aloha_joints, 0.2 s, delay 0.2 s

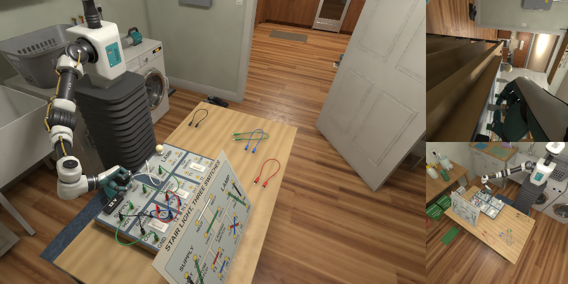R joints 34 52 48 110 -92 -150, 510 -486 56, 79 29 -54, -26 96 12, 0, tips 15 36 105, 18 58 109, 6 44 63, -10 42 57, -22 41 51. Torso joints 367. Base. Camera 1027 -895 830, -29 68 -67, 91 41 3
[0.601, 0.906, 0.845, 1.928, -1.611, -2.619, 0.00, 0.015, 0.036, 0.105, 0.018, 0.058, 0.109, 0.006, 0.044, 0.063, -0.010, 0.042, 0.057, -0.022, 0.041, 0.051, 0.367, 0.000, 0.000, 0.000]

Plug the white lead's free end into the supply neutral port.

[0.583, 0.914, 0.871, 1.941, -1.601, -2.599, 0.00, 0.021, 0.054, 0.095, 0.023, 0.038, 0.094, 0.006, 0.045, 0.062, -0.010, 0.042, 0.057, -0.021, 0.041, 0.052, 0.367, 0.000, 0.000, 0.000]
